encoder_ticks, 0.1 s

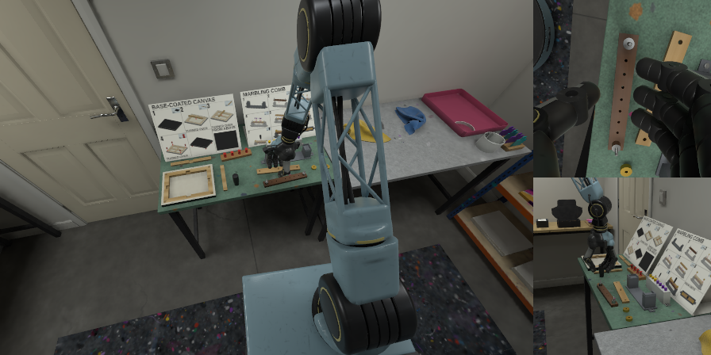R joints -3 42 -5 110 29 30 -38, 682 46 131, 1 18 -98, 98 21 5, 34, tips 0 -35 176, 30 22 178, 0 22 178, -30 22 178. Torso joints 607. Camera 14 193 954, 60 -8 -80, -14 -99 0
2008,2530,1991,3303,2376,2390,1618,34,0,-35,176,30,22,178,0,22,178,-30,22,178,607

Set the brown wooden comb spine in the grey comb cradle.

1960,2564,1934,3279,2354,2376,1661,20,0,-23,176,30,18,178,0,18,178,-30,18,178,607
